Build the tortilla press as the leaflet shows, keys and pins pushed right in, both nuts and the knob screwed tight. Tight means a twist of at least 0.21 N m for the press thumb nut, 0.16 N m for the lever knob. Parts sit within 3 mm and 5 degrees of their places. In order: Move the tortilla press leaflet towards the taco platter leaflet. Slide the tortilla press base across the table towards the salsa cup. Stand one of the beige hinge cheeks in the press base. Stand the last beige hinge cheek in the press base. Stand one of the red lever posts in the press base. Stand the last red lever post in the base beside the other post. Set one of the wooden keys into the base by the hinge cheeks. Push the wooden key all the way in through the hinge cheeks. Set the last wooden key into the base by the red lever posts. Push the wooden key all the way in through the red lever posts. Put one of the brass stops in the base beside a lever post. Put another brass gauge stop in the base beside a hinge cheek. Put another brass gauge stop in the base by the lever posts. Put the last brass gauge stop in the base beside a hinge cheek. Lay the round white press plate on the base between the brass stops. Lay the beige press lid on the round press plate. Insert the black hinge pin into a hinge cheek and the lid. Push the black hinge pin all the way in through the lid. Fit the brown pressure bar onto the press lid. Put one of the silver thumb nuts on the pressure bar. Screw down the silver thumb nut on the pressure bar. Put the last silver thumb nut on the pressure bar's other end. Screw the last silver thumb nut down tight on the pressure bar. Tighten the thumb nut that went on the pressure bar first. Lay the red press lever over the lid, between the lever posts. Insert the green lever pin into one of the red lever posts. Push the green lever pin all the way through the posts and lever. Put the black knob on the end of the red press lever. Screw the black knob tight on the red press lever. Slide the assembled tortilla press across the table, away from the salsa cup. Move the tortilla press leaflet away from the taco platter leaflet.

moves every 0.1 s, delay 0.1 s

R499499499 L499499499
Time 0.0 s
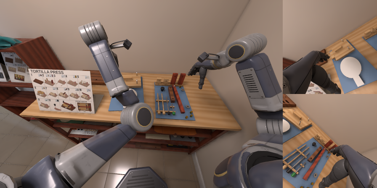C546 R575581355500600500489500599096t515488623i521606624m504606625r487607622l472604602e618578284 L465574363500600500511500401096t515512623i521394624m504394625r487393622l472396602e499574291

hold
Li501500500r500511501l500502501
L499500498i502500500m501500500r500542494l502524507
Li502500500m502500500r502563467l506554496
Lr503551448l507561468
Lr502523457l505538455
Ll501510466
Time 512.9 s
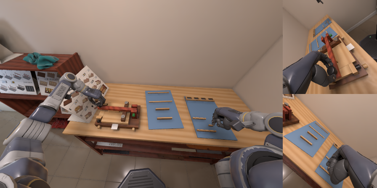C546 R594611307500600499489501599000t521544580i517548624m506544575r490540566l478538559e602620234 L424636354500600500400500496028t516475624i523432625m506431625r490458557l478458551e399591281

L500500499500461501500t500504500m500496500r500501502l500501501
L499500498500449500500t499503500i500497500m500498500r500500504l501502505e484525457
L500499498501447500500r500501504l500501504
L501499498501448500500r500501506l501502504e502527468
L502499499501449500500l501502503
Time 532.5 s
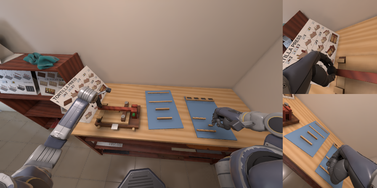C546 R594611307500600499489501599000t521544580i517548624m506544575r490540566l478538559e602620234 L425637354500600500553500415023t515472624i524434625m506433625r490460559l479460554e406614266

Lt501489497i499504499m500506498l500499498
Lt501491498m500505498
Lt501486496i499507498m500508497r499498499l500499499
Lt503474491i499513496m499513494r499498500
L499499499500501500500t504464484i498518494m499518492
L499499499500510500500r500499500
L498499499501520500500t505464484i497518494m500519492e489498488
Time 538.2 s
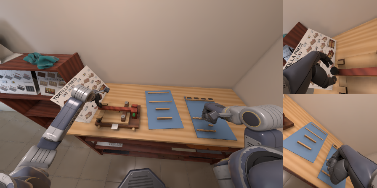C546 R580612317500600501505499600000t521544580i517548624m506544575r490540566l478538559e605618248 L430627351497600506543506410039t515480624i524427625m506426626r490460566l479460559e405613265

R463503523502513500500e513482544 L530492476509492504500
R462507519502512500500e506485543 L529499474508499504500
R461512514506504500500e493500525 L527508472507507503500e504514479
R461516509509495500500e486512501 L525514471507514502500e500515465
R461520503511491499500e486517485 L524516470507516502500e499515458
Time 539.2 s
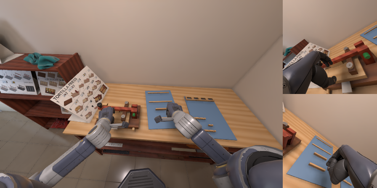C546 R541628329500597525503475597000t521544580i517548624m506544575r490540566l478538559e601621256 L458634326494594535518535408039t515480624i524427625m506426626r490460566l479460559e404621241

R472520499508492500500 L507506491
R480514498506494500500
R490507499
hold
R500500499
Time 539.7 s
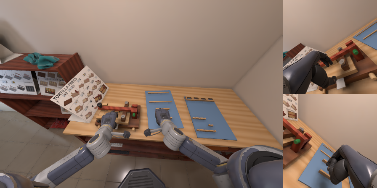C546 R527637329497593537490463592000t521544580i517548624m506544575r490540566l478538559e602621255 L462637322496593537511537408039t515480624i524427625m506426626r490460566l479460559e401618239

hold
Li500499500
Lt515495501i501488501m500496501r500500501
Lt541474493i502468497m500483503r500502514l500501506
Lt551453477i503446483m500448496r496476546l497493530
Lt536438461i502449477m499432480r493425548l487459544
Lt498437455m498450479r493396512l480423523
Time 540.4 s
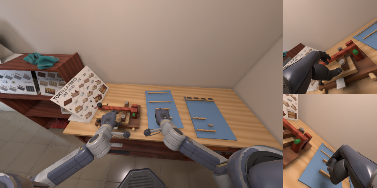C546 R527637329496593537490463592000t521544580i517548624m506544575r490540566l478538559e602621255 L462637322496593537511537408046t564447612i526382617m506389627r489452601l480459580e401618239

Lt486459469i500488490l482430498
Lt490484488i500495495m499491492r500474487l494462486
Lt498501501i496507506m500502502r500498498l500487490
Lt499515510i491536523m499540518r501521513l502502502
Lt489528513i490569526m500589505r504570510l507538514
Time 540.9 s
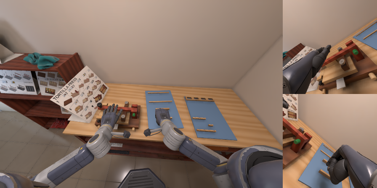C546 R527637329496593537490463592000t521544580i517548624m506544575r490540566l478538559e602621255 L462637322496593537511537408025t559400577i524365606m504354609r483363605l459381590e401618239

Lt477540508i495577514m502593468r506593476l515573496
Lt468542496i500556500m503559450r506571451l515569467
Lt477531493r503527454l505538457
Lt488515495l505508474
Lt493505497i499498501m500500496r500500494l504500492
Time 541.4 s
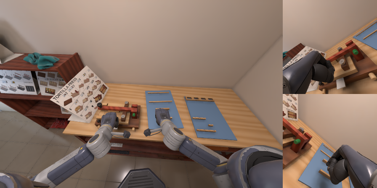C546 R527637329496593537490463592000t521544580i517548624m506544575r490540566l478538559e602621255 L462637322496593537511537408000t530452584i518454624m506456577r490460570l476461564e401618239

Lt495501497r500500498l501500497
Lt498501497m500500499 B499507497
Lt499501499i500501500 B496519493
Lt498500499 B493532488
L494500497501501499500t498500499 B491542484
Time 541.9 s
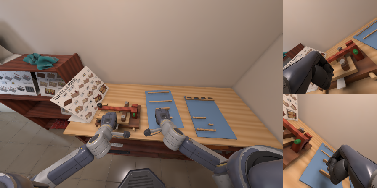C546 R526637329496593537491463592000t521544580i517548624m506544575r490540566l478538559e597621253 L461637321495593536510537408000t523456581i517451625m506456574r490460566l477461559e396618237

B489551480
B488557478
B488560477
B489559477
B489556478
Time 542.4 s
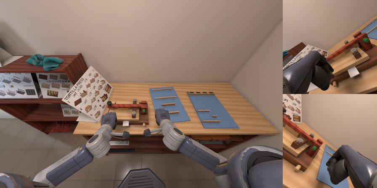C546 R527637329496593537490463592000t521544580i517548624m506544575r490540566l478538559e602621255 L462637322496593537510538408000t521456580i517453624m506456574r490460566l477461559e401618239

B490549481
L501499499 B492540484
B494529489
B496516494
hold
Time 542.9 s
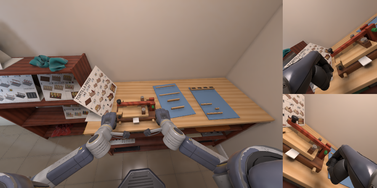C546 R528637330497593537490463592000t521544580i517548624m506544575r490540566l478538559e603620255 L463637322497593537510538408000t521456580i517453624m506456574r490460566l477461559e402618239

R505500500500499501500
hold
hold
hold
hold
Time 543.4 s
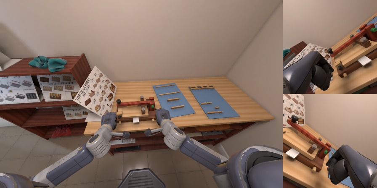C546 R527637329495593537490463592000t521544580i517548624m506544575r490540566l478538559e601620254 L462637322496593537510537408000t521456580i517453624m506456574r490460566l478461559e399618238

hold
R501500499
R501500499
hold
R500504499 L500504499
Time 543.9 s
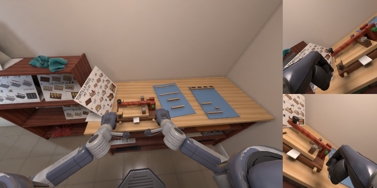C546 R527637329496593537490463592000t521544580i517548624m506544575r490540566l478538559e602620255 L462637322496593537510537408000t521456580i517453624m506456574r490460566l478461559e400617238

R500515500 L500515500
R501526502501500500500 L500526502
R501535504 L501535504501500500500
R501541504501500500500 L501540504
R501543504 L501542504501500500500
